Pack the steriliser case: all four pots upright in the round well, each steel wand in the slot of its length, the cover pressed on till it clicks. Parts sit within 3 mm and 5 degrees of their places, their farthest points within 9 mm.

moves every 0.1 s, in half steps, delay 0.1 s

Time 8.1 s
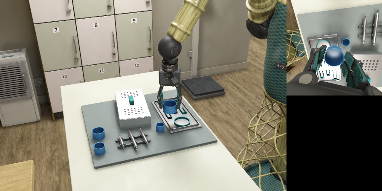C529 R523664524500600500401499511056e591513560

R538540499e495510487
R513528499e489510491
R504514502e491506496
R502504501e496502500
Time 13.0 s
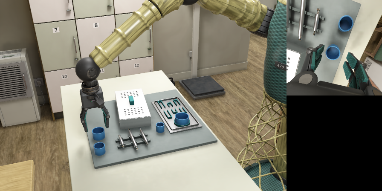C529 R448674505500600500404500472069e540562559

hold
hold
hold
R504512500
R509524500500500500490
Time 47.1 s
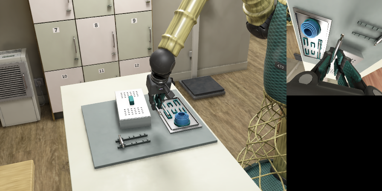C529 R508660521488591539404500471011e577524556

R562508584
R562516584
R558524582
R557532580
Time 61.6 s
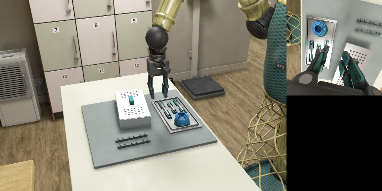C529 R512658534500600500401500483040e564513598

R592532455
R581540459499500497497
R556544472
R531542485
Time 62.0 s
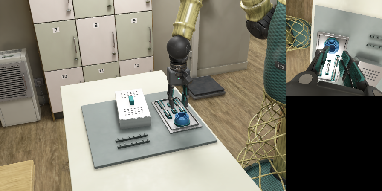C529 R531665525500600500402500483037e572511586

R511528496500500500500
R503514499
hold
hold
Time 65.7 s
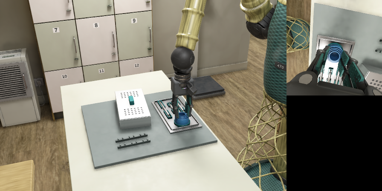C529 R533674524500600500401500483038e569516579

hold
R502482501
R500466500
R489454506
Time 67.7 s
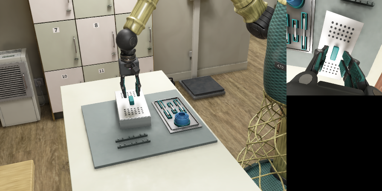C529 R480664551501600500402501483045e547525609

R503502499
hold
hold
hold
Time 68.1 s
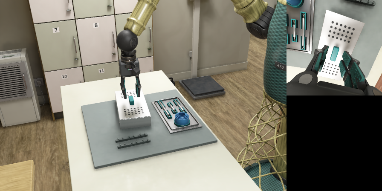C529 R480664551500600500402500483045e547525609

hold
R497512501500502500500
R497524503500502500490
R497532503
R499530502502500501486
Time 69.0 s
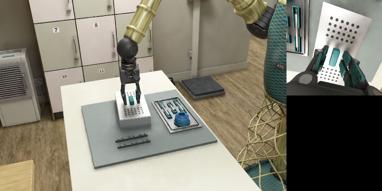C529 R480673551500600501401500483042e544529606

hold
R500498500500500500485
hold
hold
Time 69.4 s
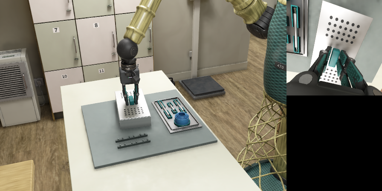C529 R480673551500600501401500483020e544529606

hold
R502498501500500500494
hold
hold
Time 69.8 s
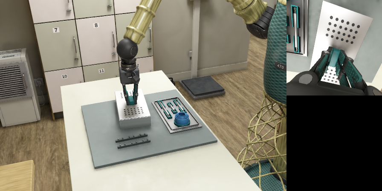C529 R480673551500600501401500483020e544529606

R501498498
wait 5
R501496498
hold
hold
R502498501
R502486501
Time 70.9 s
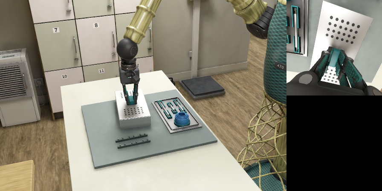C529 R480673551500600501401500483020e544529606

R504466500
R524446495499498502500
R552434490500496500500
R579436484500494500500
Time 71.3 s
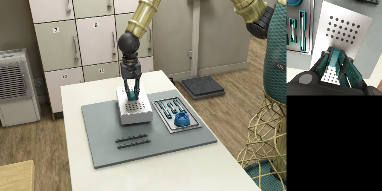C529 R483665550499600500402499483020e547525607

R598452482500492500500
R605470480500492500500
R609480480501492498500
R609490480501494498500
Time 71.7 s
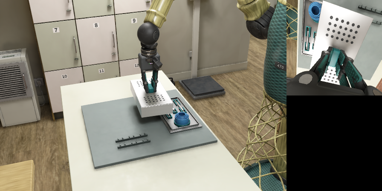C529 R504656547499600500403499477020e560513608

R609500480501494498500
R592516484499494497500
R561530490
R533540495501498498500
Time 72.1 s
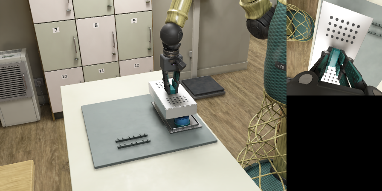C529 R525658543499600500404499473020e571507604

R511544496
R503536497
R500518500
R501504503
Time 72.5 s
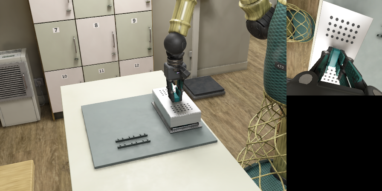C529 R527666542500600501404500473020e568510598

hold
R501498498
hold
hold
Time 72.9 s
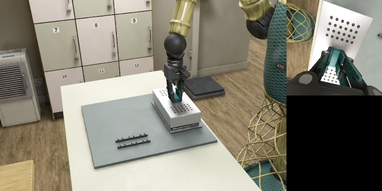C529 R527667543500600501404500473020e568510598

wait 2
R501500503
R501502503498498499500
R501506503
R499508502
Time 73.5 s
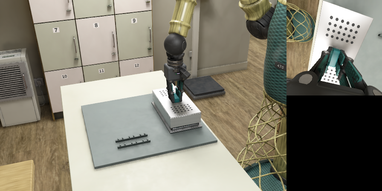C529 R527667543500600500404500472020e567510598

R500510500
R501510498
R503510499
R502510501
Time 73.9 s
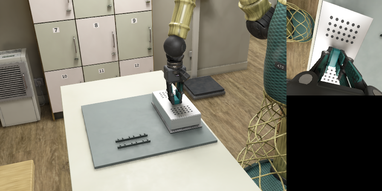C529 R527670543500600500404500472020e566512597

R500508500
R500506500
R500508500
R500510500
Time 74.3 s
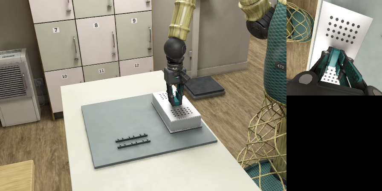C529 R527671543500600500404500472020e565512596

hold
hold
R500504500
R500500500
R500498500
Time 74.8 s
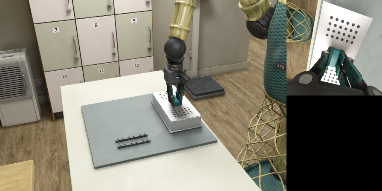C529 R527671543500600500404500472020e565513596

R500496500
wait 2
R500496500500500500514
hold
R500498500
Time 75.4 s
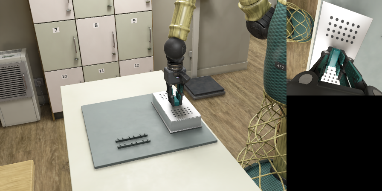C529 R527671543500600500404500472026e565512596

hold
R500490500500500500514
R500470500
R502446501500500500527
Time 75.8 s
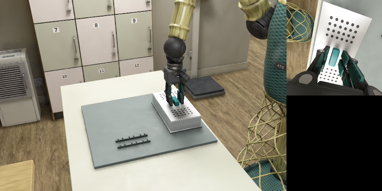C529 R527670543500600500404500472046e566512597

R502426501
R500412500500500500540
R500404500
R502416501500500500529
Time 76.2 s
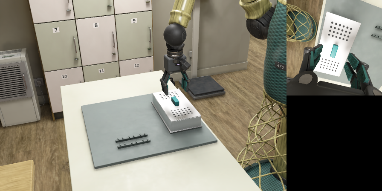C529 R527655543500600500404500472084e573505606

R503438499
R499464497
R499486497
hold
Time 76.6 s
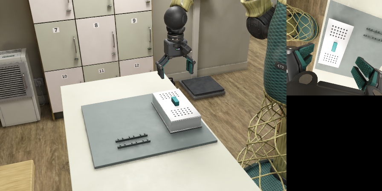C529 R527641543500600499404500472112e579501614

hold
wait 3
R500502500
hold
R500500500
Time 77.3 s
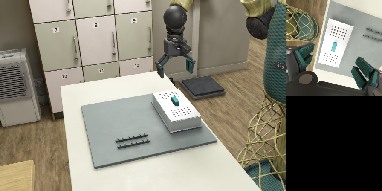C529 R527641543500600500404500472112e579501614

hold
hold
hold
hold
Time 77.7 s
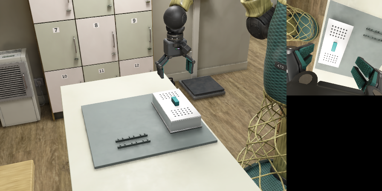C529 R527641543500600500404500472112e579501614

hold
hold
hold
hold
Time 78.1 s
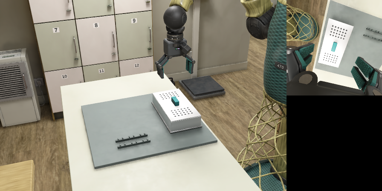C529 R527641543500600500404500472112e579501614

done
